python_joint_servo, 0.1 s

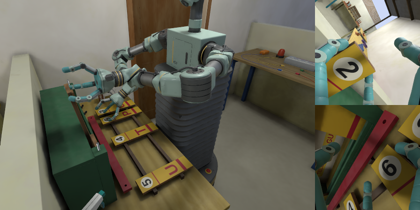R joints 59 47 -105 122 20 -91 -51, 512 -209 93, 82 -1 -58, -58 0 -82, 103, tips 0 -59 147, 52 30 146, -51 30 147. L joints 96 34 -102 113 24 -94 -51, 683 132 472, 100 -1 7, -7 0 100, 86, tips 0 59 147, 42 -21 149, -42 -21 149. Torso joints 335. Base. Camera 729 764 764, -44 -71 -55, -85 53 0
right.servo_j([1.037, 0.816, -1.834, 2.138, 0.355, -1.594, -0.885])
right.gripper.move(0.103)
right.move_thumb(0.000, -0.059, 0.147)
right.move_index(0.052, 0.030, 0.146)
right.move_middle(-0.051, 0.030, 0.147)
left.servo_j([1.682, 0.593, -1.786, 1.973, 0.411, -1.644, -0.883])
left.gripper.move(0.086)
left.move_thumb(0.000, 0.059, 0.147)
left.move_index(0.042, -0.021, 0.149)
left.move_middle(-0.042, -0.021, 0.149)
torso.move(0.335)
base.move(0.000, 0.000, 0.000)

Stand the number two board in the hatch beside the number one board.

right.move_index(0.052, 0.030, 0.147)
left.servo_j([1.679, 0.585, -1.793, 1.935, 0.385, -1.606, -0.886])
left.gripper.move(0.070)
left.move_thumb(0.000, 0.060, 0.147)
left.move_index(0.025, -0.017, 0.147)
left.move_middle(-0.024, -0.016, 0.146)
